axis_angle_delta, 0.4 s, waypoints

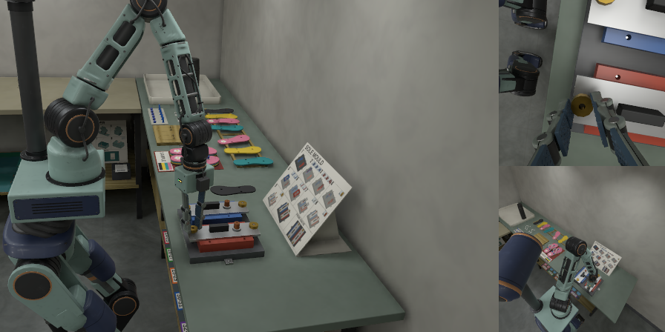R 341 -37 825, 0 0 -100, 90 45 0, 26. Base. Camera 137 -1208 1559, 27 87 -41, 96 -26 8

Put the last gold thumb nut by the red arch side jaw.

position: 0.0 -0.2 0.1; rotation: -0.01 -0.01 -1.00 49.6; gripper: 2.3
base: 0.0 0.0 0.0
